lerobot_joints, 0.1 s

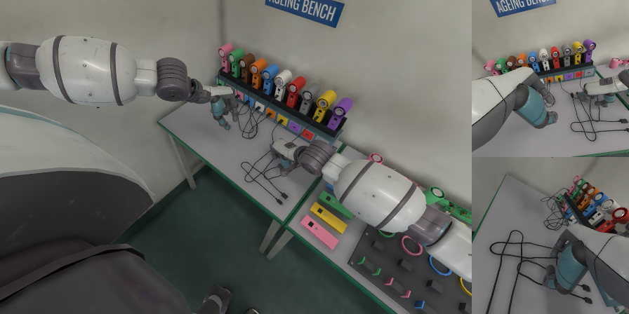R joints 64 26 -87 100 34 -45 32, 583 143 38, 6 7 -100, 60 79 9, 11, tips 24 36 133, 26 81 135, 9 54 93. L joints 55 87 -67 128 50 -36 66, 524 331 225, 3 -35 -94, -100 -3 -2, 12, tips 21 -35 153, 23 -81 155, 9 -54 92. Torso joints 554. Base. Camera 107 39 743, 48 31 -82, 54 -84 0
{"right_j1.pos": 63.9, "right_j2.pos": 26.0, "right_j3.pos": -87.0, "right_j4.pos": 99.6, "right_j5.pos": 34.4, "right_j6.pos": -45.0, "right_j7.pos": 32.0, "right_grip.pos": 10, "right_thumb_x.pos": 24.2, "right_thumb_y.pos": 35.7, "right_thumb_z.pos": 132.8, "right_index_x.pos": 25.9, "right_index_y.pos": 80.7, "right_index_z.pos": 135.1, "right_middle_x.pos": 8.6, "right_middle_y.pos": 54.3, "right_middle_z.pos": 92.8, "left_j1.pos": 55.0, "left_j2.pos": 86.6, "left_j3.pos": -67.0, "left_j4.pos": 127.9, "left_j5.pos": 50.4, "left_j6.pos": -36.0, "left_j7.pos": 65.8, "left_grip.pos": 10, "left_thumb_x.pos": 21.3, "left_thumb_y.pos": -35.2, "left_thumb_z.pos": 152.9, "left_index_x.pos": 23.0, "left_index_y.pos": -80.8, "left_index_z.pos": 155.2, "left_middle_x.pos": 9.0, "left_middle_y.pos": -54.0, "left_middle_z.pos": 92.5, "t1.pos": 554.2, "forward.pos": 0.0, "left.pos": 0.0, "turn_left.pos": 0.0}

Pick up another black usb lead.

{"right_j1.pos": 62.0, "right_j2.pos": 25.1, "right_j3.pos": -87.8, "right_j4.pos": 96.7, "right_j5.pos": 32.5, "right_j6.pos": -42.5, "right_j7.pos": 32.1, "right_grip.pos": 9, "right_thumb_x.pos": 24.2, "right_thumb_y.pos": 35.5, "right_thumb_z.pos": 132.9, "right_index_x.pos": 25.8, "right_index_y.pos": 80.7, "right_index_z.pos": 135.0, "right_middle_x.pos": 7.9, "right_middle_y.pos": 54.3, "right_middle_z.pos": 92.3, "left_j1.pos": 54.9, "left_j2.pos": 86.6, "left_j3.pos": -67.0, "left_j4.pos": 127.9, "left_j5.pos": 50.4, "left_j6.pos": -35.9, "left_j7.pos": 65.8, "left_grip.pos": 10, "left_thumb_x.pos": 21.5, "left_thumb_y.pos": -35.3, "left_thumb_z.pos": 152.9, "left_index_x.pos": 22.7, "left_index_y.pos": -80.6, "left_index_z.pos": 155.1, "left_middle_x.pos": 8.9, "left_middle_y.pos": -54.0, "left_middle_z.pos": 92.6, "t1.pos": 554.2, "forward.pos": 0.0, "left.pos": 0.0, "turn_left.pos": 0.0}
